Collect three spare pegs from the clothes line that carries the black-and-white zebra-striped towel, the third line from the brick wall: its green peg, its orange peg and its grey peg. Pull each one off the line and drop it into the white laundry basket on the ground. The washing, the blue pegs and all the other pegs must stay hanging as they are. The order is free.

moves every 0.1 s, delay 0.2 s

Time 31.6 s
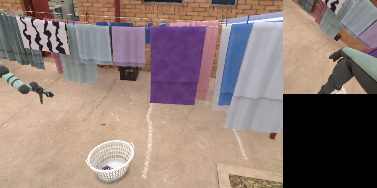C532 R283779660500600500519500598096t515488623i526605624m505606625r484606622l460602603e220699641

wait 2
Rr501490501l500498501
Rr504458494l505476507
Rr505437467l511447495
Rr503450447l512440467
Rr501479458l507463454
Rr500497480l501491467
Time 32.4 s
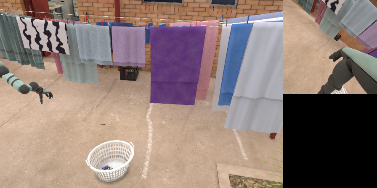C532 R283779660500600500519500598096t515488623i526605624m505606625r489549602l469559605e220699641

Rr500499493l499502485
Rr500500495l500501494
R500501500
R500504500e500504500
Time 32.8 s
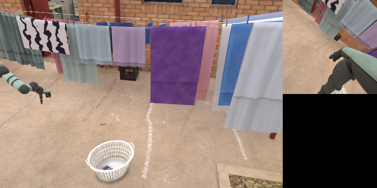C532 R283779660500600500519500598096t515488623i526605624m505606625r489539568l473538562e220699641

R500509500l500500499e500510500
R500514500e500515500
R500517500e500518500
R500521500e500520500
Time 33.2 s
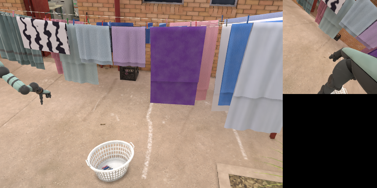C532 R283782660500600500519500598096t515488623i526605624m505606625r489540566l473538560e220703641

R500524500e500520500
R500525500e500520500
R501523500e500520500
R500521500e500520500
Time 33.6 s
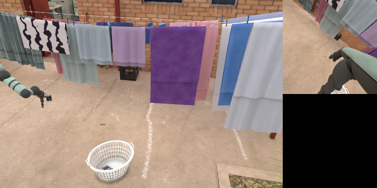C532 R283792661500600500519500598096t515488623i526605624m505606625r489540566l473538560e220712641

R500518500e500520500
R500519500e500520500
R500521500e500520500
R500520500e500520500
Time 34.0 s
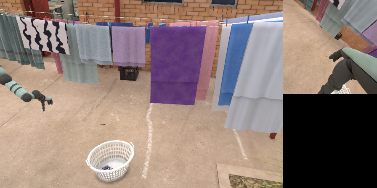C532 R283801661500600500519500598096t515488623i526605624m505606625r489540566l473538560e220721641

R500520500e500520500
R500519500e500520500
R500519500e500520500
R500520500e500520500
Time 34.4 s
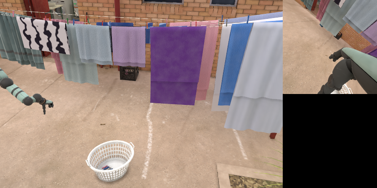C532 R283810661500600500519500598096t515488623i526605624m505606625r489540566l473538560e220730641

R500520500e500520500
R500519500e500520500
R500519500e500520500
R500520500e500520500
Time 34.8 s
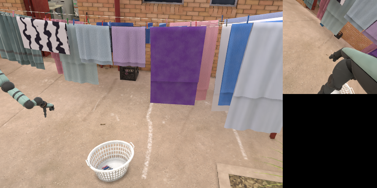C532 R283819661500600500519500598096t515488623i526605624m505606625r489540566l473538560e220739641

R500521500e500520500
R500520500e500520500
R500519500e500520500
R500519499e500520500
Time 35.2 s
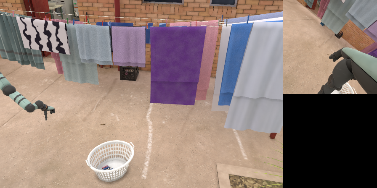C532 R283828661500600500519500598096t515488623i526605624m505606625r489540566l473538560e220748641

R500520500e500520500
R500520500e500520500
R500519500e500520500
R500519500e500520500
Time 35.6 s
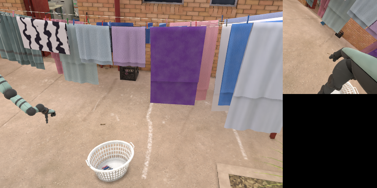C532 R283837661500600500519500598096t515488623i526605624m505606625r489540566l473538560e220756641

R500516500e500520500
R500512500e500519500
R500508500e500512500
Re500504500
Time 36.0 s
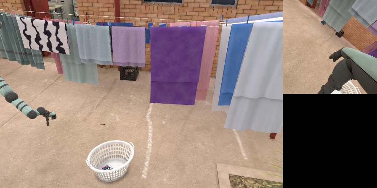C532 R283845661500600500519500598096t515488623i526605624m505606625r489540566l473538560e220765641

hold
hold
R500501500
B505500500
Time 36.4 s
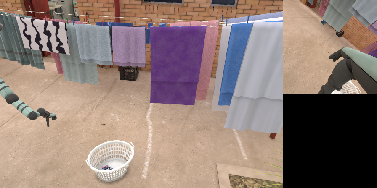C532 R283846661500600500519500598096t515488623i526605624m505606625r489540566l473538560e220766641

B514500500
B525500500
B535500500
B544500500
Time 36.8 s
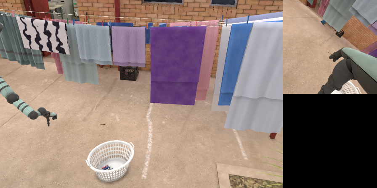C532 R284846666500600500519500598096t515488623i526605624m505606625r489540566l473538560e221766646

B552500499
B558500499
B562500500
B565500500
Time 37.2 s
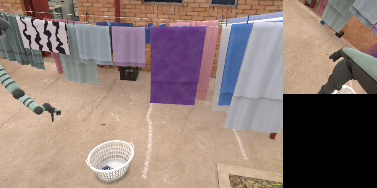C532 R288846688500600500519500598096t515488623i526605624m505606625r489540566l473538560e225766668

B566500499
B564500499
B561500500
B556500500
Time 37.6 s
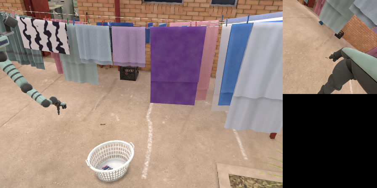C532 R294846716500600500519500598096t515488623i526605624m505606625r489540566l473538560e231766696

B550500500
B542500500
B533500499
B523500499
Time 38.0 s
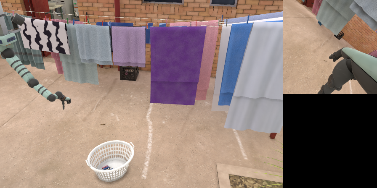C532 R298846739500600500519500598096t515488623i526605624m505606625r489540566l473538560e235766719

B513500500
hold
hold
hold
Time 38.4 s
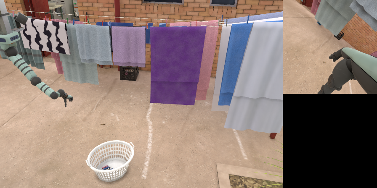C532 R299846745500600500519500598096t515488623i526605624m505606625r489540566l473538560e236766725

hold
hold
hold
R502500502500500499500t500501500i500499500m500499500
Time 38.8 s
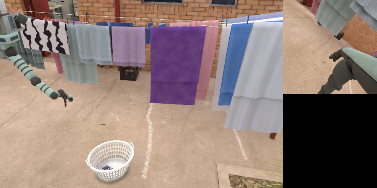C532 R299846744500600500519500598096t515488623i526605624m505606625r489540566l473538560e236766725

R504499506500501498500t500504501i500496501m500495500
R506498511499502496500t500508501i499493501m500492500
R509497515499502494500t500510501i499491501m500490500
R510495520499503491500t500511500i499490500m500490500
R512492524499504489500t500510500i499490500m500489500
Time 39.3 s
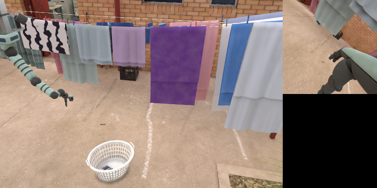C532 R302845748505600499521500598090t515494624i525599626m505600625r489540566l473538560e234770729

R510490530499504488500t500510500i499490500m500489500
R509485533499504487500t500510500i499490500m500489500
R506481534500503486500t500511500i499490500m500489500
R505477536500503485500t500511500i499490500m500489500
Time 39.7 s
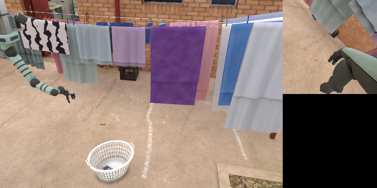C532 R307841759521598497527497596064t515507624i524586626m505586625r489540566l473538560e223780739

R504472538500504484500t500504500i500498500m500498500
R502468540500504483500t501516498i499492499m500493498r500501498l500500498
R500465538501503483500t500499500i500497500m500498500r500501500l500499500
R500462537501502483500t499500500l500500501
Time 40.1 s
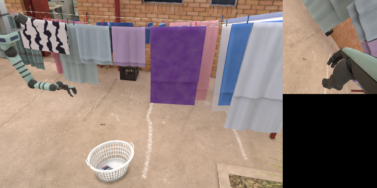C532 R310829776542591495531491595044t515518624i523577626m505576625r489540566l473538559e208788749

R499461536501502484500t499496501i500501500r500500501l500500501
R498461536501502485500
R497460534501502486500
R496460534502502486500
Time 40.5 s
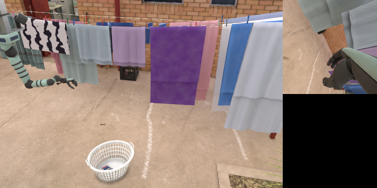C532 R310812792563578495531482593038t515520624i523573626m505574625r489541566l473537560e197791755

R494460534502501486500
R493460533502501487500
R493459532502501488500
R492458531502501488500
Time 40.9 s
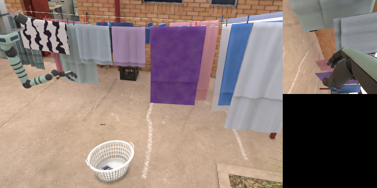C532 R308794808577564495528473592038t515520625i523574625m505574625r489541566l473537560e191792758

R491457531502501489500
R491458531501501489500
R491457530501501490500
R490457529501501491500
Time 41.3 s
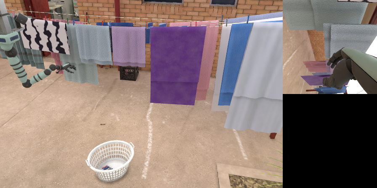C532 R304774822587550495524466591038t515520625i523574625m505574625r489541566l473537560e191792763

R490456528501502491500
R490456528501502491500
R489455527501501492500
R489454525500501493500
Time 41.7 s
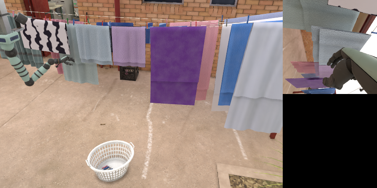C532 R300754834593537494521461590038t515520625i523574625m505574625r489541566l473537560e195790772

R489454525500500493500
R489454525500500494500
R488454523500500495500
R487453524500500495500
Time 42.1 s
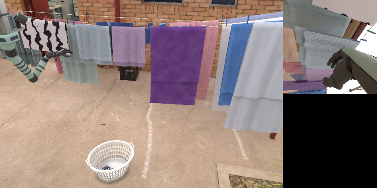C532 R295734846596527494517458589038t515520625i523574625m505574625r489541566l473537560e201784788

R486454523499500495500
R485454523499499495500
R484454523499499496500
R484454523499499497500
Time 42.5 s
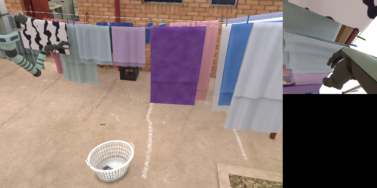C532 R289713856598519495513458590038t515520625i523574625m505574625r489541566l473537560e204773807

R483454523499498497500
R483454522499498497500
R482454522498499497500
R481455523497499498500
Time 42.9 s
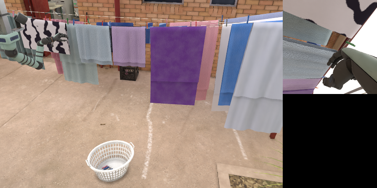C532 R281692866599514497509458590038t515520625i523574625m505574625r489541566l473537560e203757825

R481456524497498498500
R482456525496498499500
R482457527495499499500
R483458530494499499500
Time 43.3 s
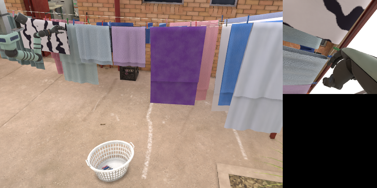C532 R273672877599511498506462592038t515520625i523574625m505574625r489541566l473537560e197737839

R485461532492500500500
R488464534490501501500
R491471534490501500500
R494478533489501500500
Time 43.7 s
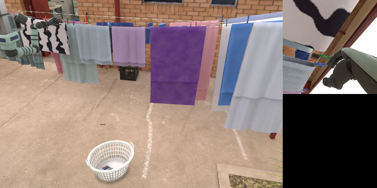C532 R266654890599510497506472596038t515520625i523574625m505574625r489541566l473537560e191714847

R497485531489501500500
R499490527490501500500
R500496522492501500500
R500498518494501500500
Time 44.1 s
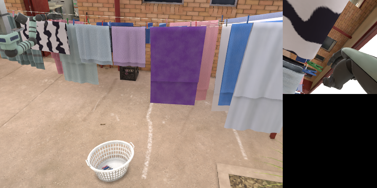C532 R263645904599509493508489599038t515520625i523574625m505574625r489541566l473537560e188697849

R501500512495500500500
R501500507497500500500
R500501504
hold
